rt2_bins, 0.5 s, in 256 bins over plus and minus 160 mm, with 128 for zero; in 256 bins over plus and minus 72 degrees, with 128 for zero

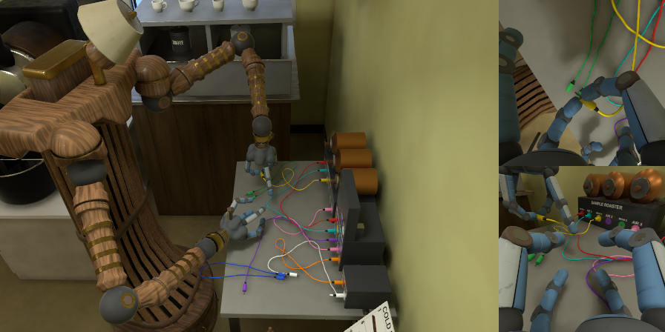R 550 84 98, 41 91 -6, 62 -33 -71, 76, tips 0 -48 179, 47 0 179, 0 48 179, -48 0 179. L 506 304 114, -7 9 -99, 80 60 0, 6, tips 0 12 162, 116 0 177, 0 -13 162, -127 0 173. Base. Camera 950 -1030 1328, -27 72 -64, 95 31 -5

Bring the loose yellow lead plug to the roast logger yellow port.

0 128 128 128 128 128 128 156 128 128 128 128 128 128 128 128 128 128 128 128 172 109 146 133 131 64 255 128 128 128 128 128 128 128 128 128 128 128 128 128 128 128
